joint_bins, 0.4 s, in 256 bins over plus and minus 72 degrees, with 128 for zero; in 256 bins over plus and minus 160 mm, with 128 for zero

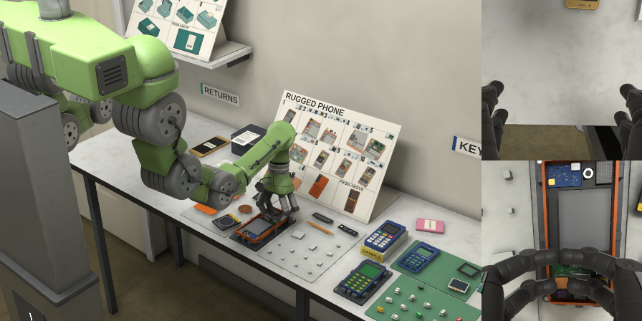R joints -6 16 22 59 124 138 43, 519 -168 23, -19 -8 -98, -1 100 -8, 0, tips 18 -9 130, 18 5 130, -18 13 131, -18 -14 131. L joints 19 0 76 29 130 134 -159, 532 357 164, 0 0 -100, 0 -100 0, 126, tips 18 74 147, 18 -74 147, -18 -74 147, -18 74 147. Torso joints 778. Base. Camera -617 -1088 1077, 63 59 -50, 66 -75 -3

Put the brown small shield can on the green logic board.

128 128 128 128 128 128 128 33 128 123 129 128 136 129 128 133 129 128 124 129 128 128 128 128 128 128 128 255 128 128 128 128 128 128 128 128 128 128 128 128 128 128 128 128
